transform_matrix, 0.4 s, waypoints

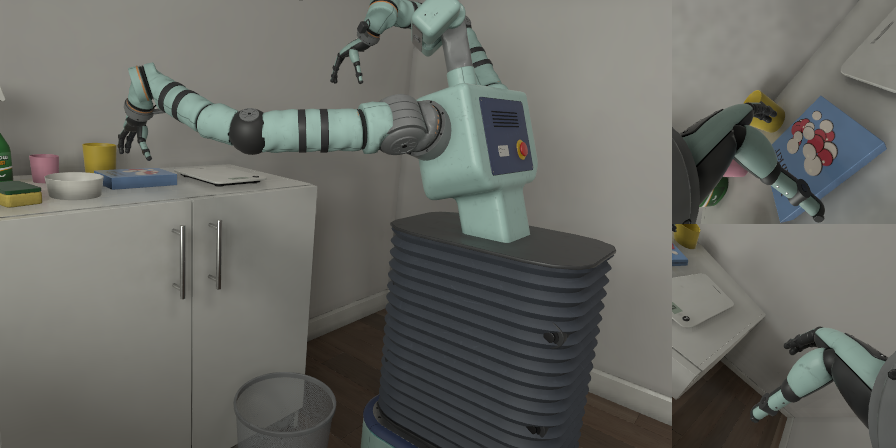R 467 35 1093, 0 0 -100, 100 0 0, 81, tips 13 -10 103, 18 89 104, 3 90 105. L 687 535 867, 0 0 -100, -100 4 0, 81, tips 14 26 94, 18 -104 94, 3 -105 95. Camera -469 1090 1039, 64 -73 -25, -73 -68 7
right matrix: 0.001 1.000 -0.002 0.467 1.000 -0.001 -0.002 0.035 -0.002 -0.002 -1.000 1.093; gripper: 0.081; thumb: 0.013 -0.010 0.103; index: 0.018 0.089 0.104; middle: 0.003 0.090 0.105
left matrix: -0.044 -0.999 -0.003 0.687 -0.999 0.044 -0.004 0.535 0.005 0.003 -1.000 0.867; gripper: 0.081; thumb: 0.014 0.026 0.094; index: 0.018 -0.104 0.094; middle: 0.003 -0.105 0.095

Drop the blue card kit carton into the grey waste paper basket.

right matrix: 0.002 1.000 -0.002 0.467 1.000 -0.002 0.000 0.035 0.000 -0.002 -1.000 1.093
left matrix: -0.043 -0.999 -0.001 0.690 -0.999 0.043 -0.001 0.535 0.001 0.001 -1.000 0.851; thumb: 0.014 0.027 0.093; index: 0.018 -0.105 0.094
